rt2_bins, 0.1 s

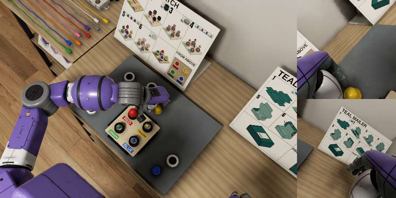R 500 -180 269, 0 0 -100, 100 0 0, 96, tips 15 -12 123, 21 106 124, 4 106 125, -13 107 122. L 624 201 59, 0 0 -100, -98 20 0, 21, tips 15 -21 125, 15 -70 126, 6 -44 74, -10 -40 66. Base. Camera 350 -79 987, 26 33 -91, 77 -63 0

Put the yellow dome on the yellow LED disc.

0 128 128 128 128 128 128 0 128 128 128 128 128 128 128 128 128 128 128 128 128 128 127 128 128 128 220 128 127 128 128 130 128 128 128 128 128 128 128 128 128 128
